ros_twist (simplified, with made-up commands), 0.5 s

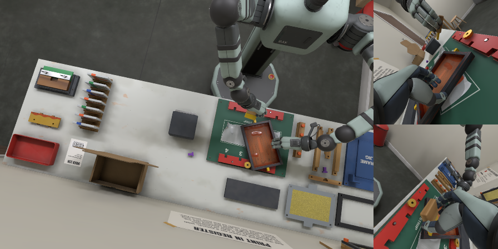R 414 -82 125, 1 4 -100, 9 99 4, 44, tips 12 10 104, 17 67 105, 4 67 105, -10 58 102. L 526 69 53, 7 -23 -97, -16 96 -24, 23, tips 12 -21 104, 17 -57 106, 3 -57 105, -10 -58 102. Base. Camera 702 -331 1097, -16 -3 -99, -21 98 1

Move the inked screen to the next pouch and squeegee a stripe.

right_twist: {linear: {x: 0.000, y: 0.000, z: 0.000}, angular: {x: 0.00, y: 0.00, z: 0.00}}
right_gripper: {position: 0.029}
right_thumb: {thumb_x: 0.003, thumb_y: 0.001, thumb_z: 0.002}
right_index: {index_x: 0.000, index_y: 0.000, index_z: 0.000}
right_middle: {middle_x: 0.000, middle_y: 0.000, middle_z: 0.000}
right_ring: {ring_x: 0.000, ring_y: -0.003, ring_z: 0.000}
left_twist: {linear: {x: -0.001, y: 0.001, z: -0.032}, angular: {x: 0.00, y: 0.00, z: -0.01}}
left_gripper: {position: 0.023}
left_thumb: {thumb_x: 0.000, thumb_y: 0.000, thumb_z: 0.000}
left_index: {index_x: 0.000, index_y: 0.000, index_z: 0.000}
left_middle: {middle_x: 0.000, middle_y: 0.000, middle_z: 0.000}
left_ring: {ring_x: 0.000, ring_y: 0.000, ring_z: 0.000}
cmd_vel: {linear: {x: 0.000, y: 0.000}, angular: {z: 0.000}}
